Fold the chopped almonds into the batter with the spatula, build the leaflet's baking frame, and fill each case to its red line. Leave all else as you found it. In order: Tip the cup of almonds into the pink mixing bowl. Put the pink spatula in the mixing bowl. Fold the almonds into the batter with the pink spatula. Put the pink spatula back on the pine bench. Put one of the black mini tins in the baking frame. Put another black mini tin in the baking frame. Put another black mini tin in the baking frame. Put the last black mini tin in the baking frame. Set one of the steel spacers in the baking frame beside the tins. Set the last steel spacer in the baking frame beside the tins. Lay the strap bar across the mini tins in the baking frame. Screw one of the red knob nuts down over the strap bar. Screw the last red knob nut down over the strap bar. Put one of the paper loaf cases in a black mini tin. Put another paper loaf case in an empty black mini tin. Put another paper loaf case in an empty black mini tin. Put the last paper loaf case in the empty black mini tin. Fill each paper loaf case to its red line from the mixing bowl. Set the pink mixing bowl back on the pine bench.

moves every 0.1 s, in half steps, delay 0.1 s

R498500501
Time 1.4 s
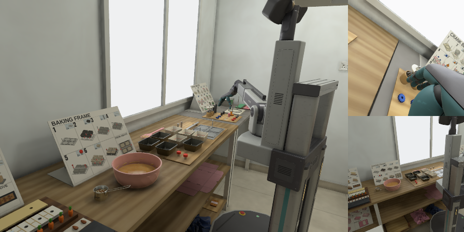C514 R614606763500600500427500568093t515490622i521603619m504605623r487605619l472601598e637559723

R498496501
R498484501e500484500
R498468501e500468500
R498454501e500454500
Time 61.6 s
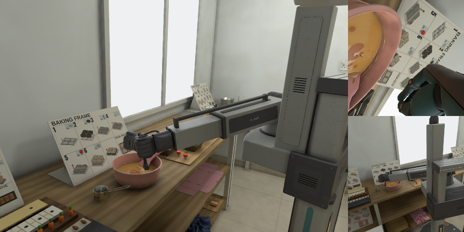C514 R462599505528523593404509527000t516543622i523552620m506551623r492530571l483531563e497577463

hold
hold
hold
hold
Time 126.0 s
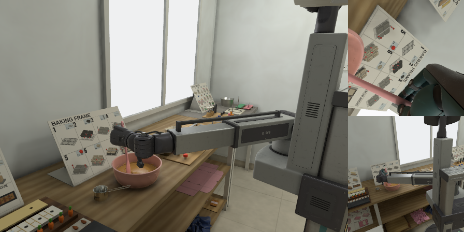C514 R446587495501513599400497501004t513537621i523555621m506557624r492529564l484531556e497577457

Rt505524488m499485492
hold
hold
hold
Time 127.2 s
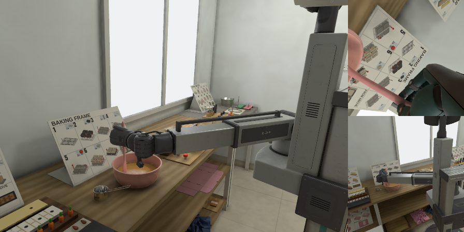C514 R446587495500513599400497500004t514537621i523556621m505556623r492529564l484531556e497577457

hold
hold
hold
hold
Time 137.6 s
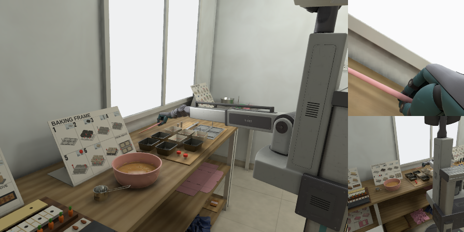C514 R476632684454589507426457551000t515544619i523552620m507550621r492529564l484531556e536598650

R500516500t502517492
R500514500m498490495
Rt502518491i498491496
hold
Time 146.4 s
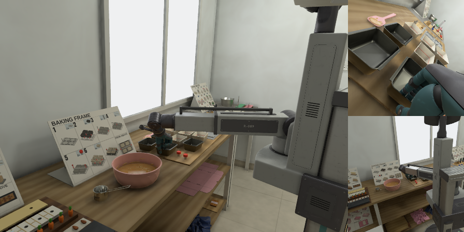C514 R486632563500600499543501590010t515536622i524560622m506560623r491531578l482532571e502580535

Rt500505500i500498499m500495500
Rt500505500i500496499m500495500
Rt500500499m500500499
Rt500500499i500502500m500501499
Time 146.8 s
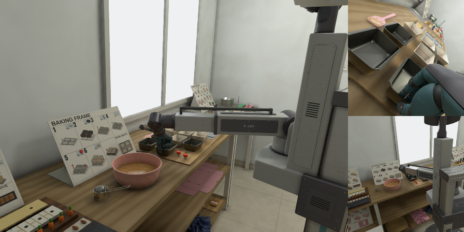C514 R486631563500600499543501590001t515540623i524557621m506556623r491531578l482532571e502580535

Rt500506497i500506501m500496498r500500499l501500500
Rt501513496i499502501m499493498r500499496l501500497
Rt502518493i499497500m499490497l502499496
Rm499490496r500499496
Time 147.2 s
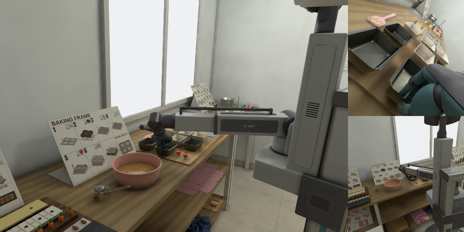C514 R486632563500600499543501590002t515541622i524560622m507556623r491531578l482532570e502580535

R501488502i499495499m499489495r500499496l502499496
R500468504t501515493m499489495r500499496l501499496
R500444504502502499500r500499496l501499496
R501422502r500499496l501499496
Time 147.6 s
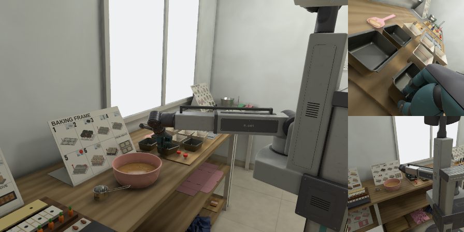C514 R486627563500600499543501590000t516543622i523559622m506554623r492530573l483530563e502575535

R507410510502500499500r500499496l501500497
R518406525r500499496
R536426545504500498500r500499496l500501498
R555462567505500498500
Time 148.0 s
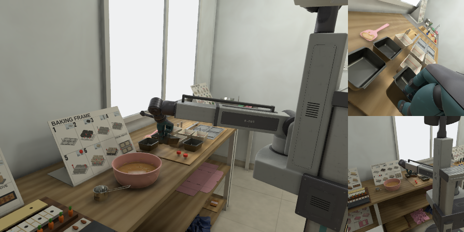C514 R488610565501600500544499590000t516543621i523559622m506554623r492529569l484530560e503562536

R566488582507500497500t500514494r500500496l500501498
R568498587507500497500
R568500587507500497500
R570500587509500496500
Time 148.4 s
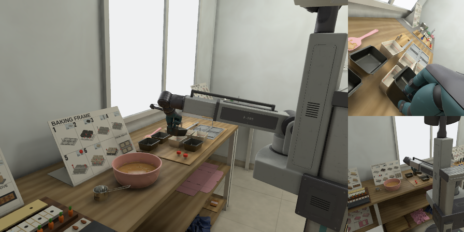C514 R503605583503600505544494590000t516543622i523559622m506554623r492528566l483531557e518560551

R570500587509500496500m499489494r500501497
R569500585507500497500
R568500587507500497500
R568500587509500496500
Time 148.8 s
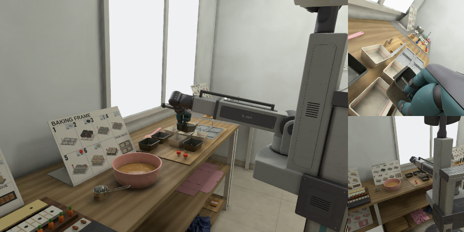C514 R516605599505599509543490590000t515543622i523559622m505554623r492529564l483531557e528561560

R570500587509502496500
R570500587509502496500
R570502587509500496500
R568502587506500495500
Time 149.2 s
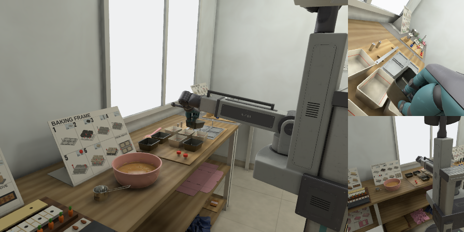C514 R532605620507599515544483588000t515543622i523559622m504554623r492529564l483531556e543563576

R568500587506500495500
R568500587509500496500t499514494
R570500587509500496500
R568502586509500496500
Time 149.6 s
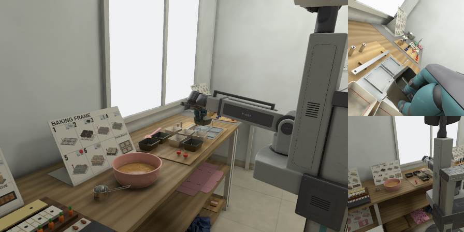C514 R546605636510598519543478588000t515543622i523559622m504554623r492529564l483531556e552564586

R568502586509500496500
R568500587509500496500
R568500587507500497500
R568502587507500497500
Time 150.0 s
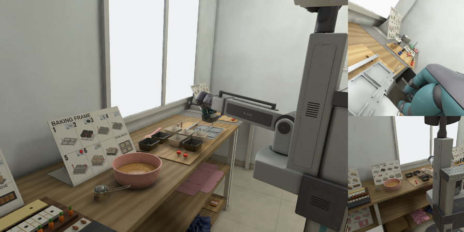C514 R562605657513596525542472586000t515543622i523559622m504554623r492529564l483531556e566566602

R568506586509500496500
R567512584509500496500
R552532566507500497500
R529564540
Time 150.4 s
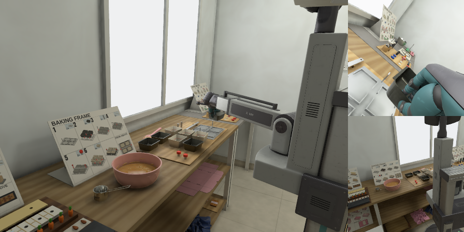C514 R577607674515594529541467585000t515543622i523559622m504554623r492529564l483531556e576571615

R509580516t499514494m501488494
R500572504
R498554501
R498536501t498514494m498489495
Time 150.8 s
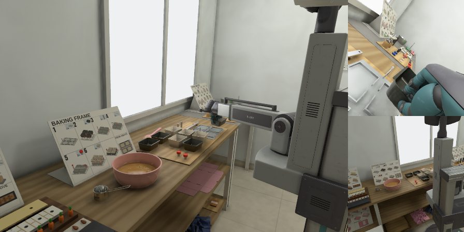C514 R579620678516594531541466584000t515543622i523559622m507554623r492529564l483531556e577581616

R500520500
hold
Rm500489494
hold
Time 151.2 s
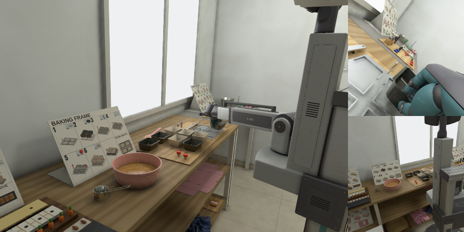C514 R579626677516594531541465584000t514543622i523559622m505554623r492529564l483531556e577586616

hold
R498500501498494501500
R497502503497490499500
R497504503495486498500
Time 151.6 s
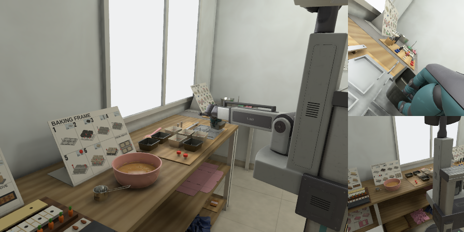C514 R579626677515594530540466585000t514543622i523559622m506554623r492529564l483531556e577585616

R497504503492482497500
R499502503493482499500
R498502501495486498500
R498502501497492499500
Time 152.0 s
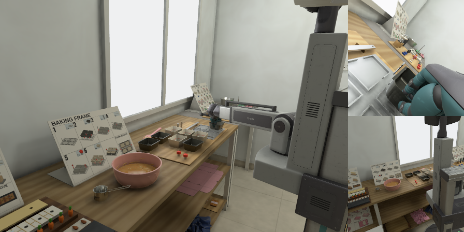C514 R579626678513595527528470591000t514543622i523558622m506554623r492529564l483531556e581584617

R498502501497496499500
hold
R499500503500498500500
R499500503
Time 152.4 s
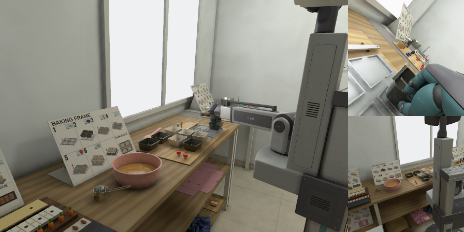C514 R578627678512596526525471592000t514543622i523559622m506554623r492529564l483531556e581584617

R500500500500500500500
R500500500m499488493
R500504500499502498500
R500508500498504495500
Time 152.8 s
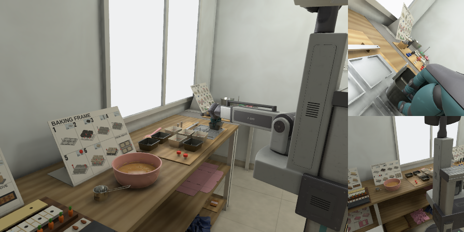C514 R578627678512596526525471593000t514543622i523559622m505554623r492529564l483531556e582584617

R500512500
R498514501
R498514501
R498512501
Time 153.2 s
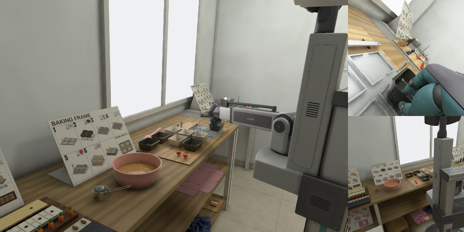C514 R579629678515596525526472592000t513542622i523559622m503553623r492529564l483531556e580587617

hold
hold
hold
R501496502
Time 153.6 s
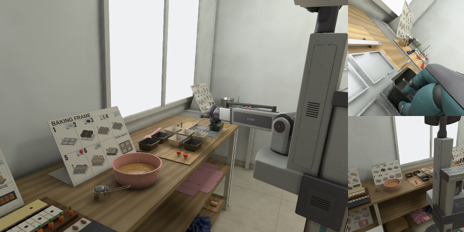C514 R578630677515596525526472592000t513543622i523559622m503553622r492529564l483531556e580587617

R501486502
R499482503
R499484503
R500490500
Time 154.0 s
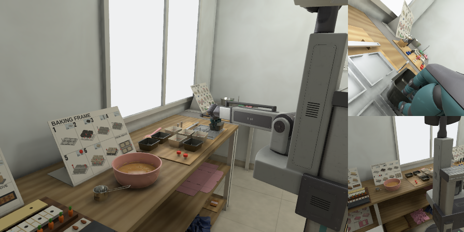C514 R579628678515596525526472592000t513542622i523559622m503553622r492529564l483531556e580585617

hold
hold
hold
hold
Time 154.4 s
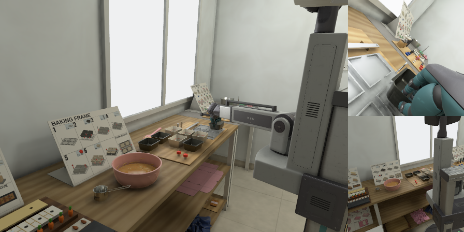C514 R579626678515596525526472592000t513542622i523559622m503553622r492529564l483531556e580584617

R499502503502498504500
R501502502504496509500
R501500502505496511500
R501500502505496511500
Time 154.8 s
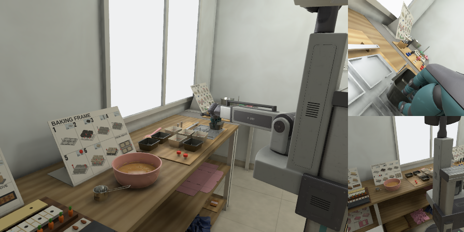C514 R579627678510596527525471592000t513542622i523559622m503553622r492529564l483531556e583584616

R501502502503496507500
R500502500502498505500
hold
hold
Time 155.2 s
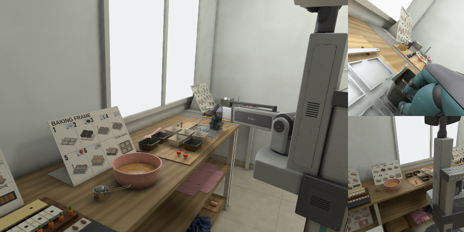C514 R579627678505596529525471592000t513542622i523559622m503553622r492529564l483531556e585585615

hold
R499506503497498499500
R499514503497498497500
R498516501
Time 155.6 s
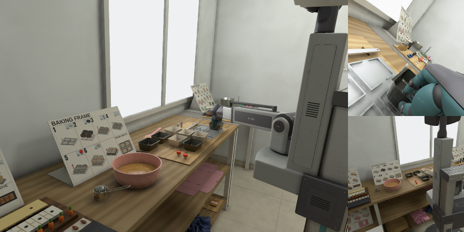C514 R579627678505596528525471593000t513542622i523559622m503553622r492529564l483531556e585585616

R498514501
R498510501
hold
hold
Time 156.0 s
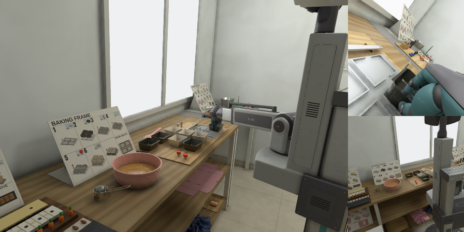C514 R578630678505596528524472593000t513542622i523559622m503553622r492529564l483531556e585587616

hold
Rt500507497i499497499m502494497r500500499
R500498500t501500500i500501500m500499500r500500501l501500500
R500496500t500499500m500501500r499500500l499500500
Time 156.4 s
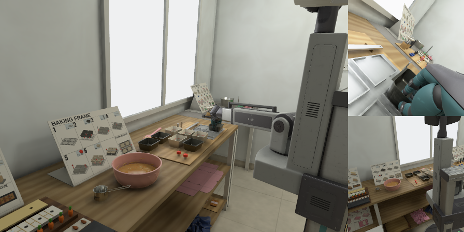C514 R578630678505596528524472593000t514542622i522559622m504553623r492529564l483531556e585587616

R498494501r500500499l499500500
R498478501t499500499i500501500m499501499r500500499l500500501
R498460501t499499499i500502500l501500500
R500442500t500495500i500505501m499505500r500500501l501500501
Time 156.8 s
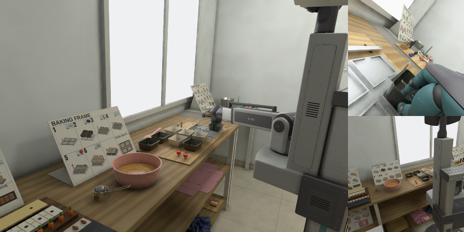C514 R578628678505596528524472593003t514540622i523560622m503555623r492529564l482531556e585585616

R494436496500498500500t501489500i500509501m501509501r499501507l500500506
R467452471499486498500t501491500i501507500m502509500r499501506l500500509
R435478444497476499500t501494500i501503500m502506500l500501510
R419494429497470499500i501499500m502502500r500500505l500501505
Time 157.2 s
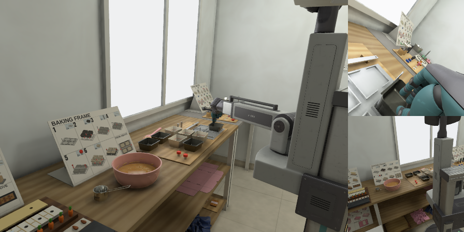C514 R575616675505596528520472594019t514532622i523567623m503563623r492530570l482531561e584576613

R416500426497468497500t501500500i500498500m502501500r500500505l500502504
R416500426497466497500i500497500l500501502
R416500426496466500500m501500500r500501503l500501502
R416502426496468500500l500500502
